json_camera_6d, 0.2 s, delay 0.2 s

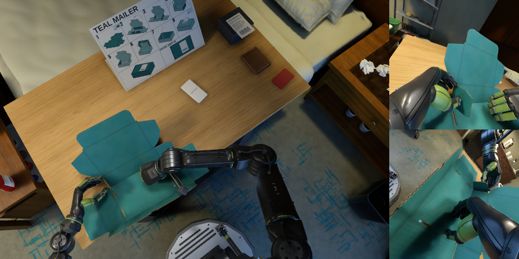R -143 176 1100, 6 6 100, -87 48 3, 39, tips 15 19 125, 21 73 124, 4 74 126, -12 75 122, -28 77 109. L -344 210 1048, 73 -37 58, 56 80 -19, 27, tips 16 -30 123, 21 -72 125, 4 -72 125, -12 -72 122, -28 -74 110. Base. Camera 1125, 1 -30 -95
{"right": {"position": [-0.143, 0.176, 1.100], "rotation": [0.481, 0.873, -0.083, -0.875, 0.484, 0.028], "gripper": 0.039, "thumb": [0.015, 0.019, 0.125], "index": [0.021, 0.073, 0.124], "middle": [0.004, 0.074, 0.126], "ring": [-0.012, 0.075, 0.122], "little": [-0.028, 0.077, 0.109]}, "left": {"position": [-0.344, 0.210, 1.048], "rotation": [0.395, -0.465, -0.792, 0.561, 0.805, -0.193], "gripper": 0.027, "thumb": [0.016, -0.030, 0.123], "index": [0.021, -0.072, 0.125], "middle": [0.004, -0.072, 0.125], "ring": [-0.012, -0.072, 0.122], "little": [-0.028, -0.074, 0.110]}, "base": [0.000, 0.000, 0.000]}

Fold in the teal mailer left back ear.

{"right": {"position": [-0.140, 0.184, 1.114], "rotation": [0.491, 0.866, -0.094, -0.867, 0.496, 0.052], "gripper": 0.055, "thumb": [0.015, 0.019, 0.125], "index": [0.024, 0.104, 0.124], "middle": [0.003, 0.074, 0.126], "ring": [-0.012, 0.075, 0.122], "little": [-0.028, 0.077, 0.109]}, "left": {"position": [-0.324, 0.216, 1.054], "rotation": [0.378, -0.488, -0.787, 0.560, 0.797, -0.226], "gripper": 0.013, "thumb": [0.016, -0.038, 0.122], "index": [0.021, -0.063, 0.124], "middle": [0.004, -0.066, 0.125], "ring": [-0.012, -0.067, 0.122], "little": [-0.028, -0.069, 0.110]}, "base": [0.000, 0.000, 0.000]}
